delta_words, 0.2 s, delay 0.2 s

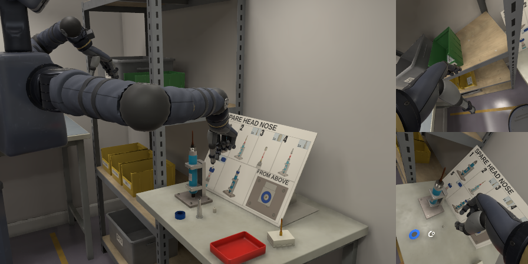R 51 348 1051, -9 100 3, 38 1 92, 11, tips 15 29 125, 15 65 126, 7 44 74, -10 40 66, -21 39 59. L -362 144 1372, 0 100 0, -71 0 -71, 96, tips 15 12 123, 21 -106 124, 4 -106 125, -13 -107 122, -28 -104 102. Base. Camera 532, 0 25 97, 100 1 0

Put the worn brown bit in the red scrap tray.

R left 18 up 81 away 26 tipnear 2 cw 7 tipright 5 open 1t500500500i500500500m500500500r500500499l500500500 L right 0 B500500500
